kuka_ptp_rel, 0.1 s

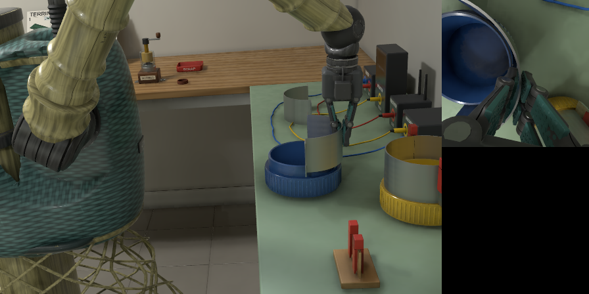R joints 149 23 31 110 -41 -58 -43, 672 -143 112, -1 0 -100, 100 -9 -1, 6. Torso joints 449. Camera 516 -1275 537, -9 93 -36, 100 6 -8

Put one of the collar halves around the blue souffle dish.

PTP_REL {A1 0.06, A2 -0.03, A3 -0.19, A4 0.60, A5 -0.17, A6 0.53, A7 0.29}
GRIP(0.0)
